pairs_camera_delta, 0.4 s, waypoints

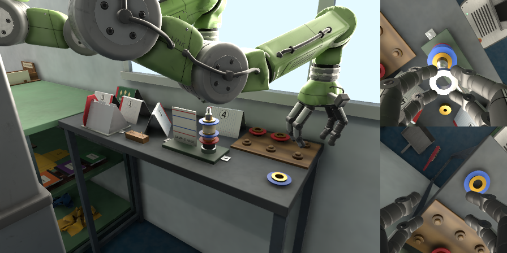R 305 29 636, 3 92 39, -100 6 -7, 58, tips 19 -37 147, 18 37 147, -18 38 147, -18 -37 147. L 50 -88 743, 2 92 38, -96 13 -26, 16, tips 19 16 146, 18 -16 145, -18 -16 146, -18 16 146. Base. Camera 384, -3 -92 -38

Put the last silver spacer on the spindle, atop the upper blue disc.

R: position x=+0 y=+0 z=+0 rotation rx=+0.0 ry=+0.0 rz=-0.1 grip=+1 thumb thumb_x=+0 thumb_y=+0 thumb_z=+0 index index_x=+0 index_y=+1 index_z=+0 middle middle_x=+0 middle_y=+1 middle_z=+0 ring ring_x=+0 ring_y=-1 ring_z=+0 | L: position x=+5 y=+5 z=-7 rotation rx=-0.3 ry=-0.8 rz=-0.7 grip=-15 thumb thumb_x=+0 thumb_y=-2 thumb_z=+0 index index_x=+0 index_y=+5 index_z=-2 middle middle_x=+0 middle_y=+5 middle_z=-1 ring ring_x=+0 ring_y=-6 ring_z=-2 | base forward=+0 left=+0 turn_left=+0.0
